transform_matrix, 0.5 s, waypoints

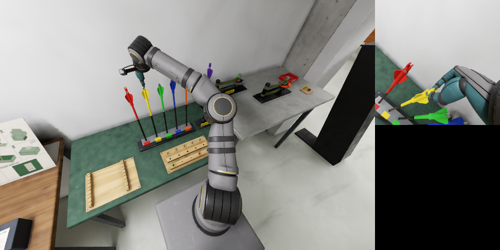R 614 67 448, 2 1 -100, 100 -1 2, 1, tips 13 29 104, 13 49 106, 6 37 58. Base. Camera 10 125 825, 59 -28 -76, -43 -90 0
matrix: 0.012 1.000 0.020 0.614 1.000 -0.012 0.009 0.067 0.009 0.020 -1.000 0.448; gripper: 0.001; thumb: 0.013 0.029 0.104; index: 0.013 0.049 0.106; middle: 0.006 0.037 0.058
base: 0.000 0.000 0.000

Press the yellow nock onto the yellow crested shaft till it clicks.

matrix: 0.009 1.000 0.021 0.620 1.000 -0.009 0.009 0.069 0.009 0.021 -1.000 0.448; thumb: 0.013 0.030 0.104
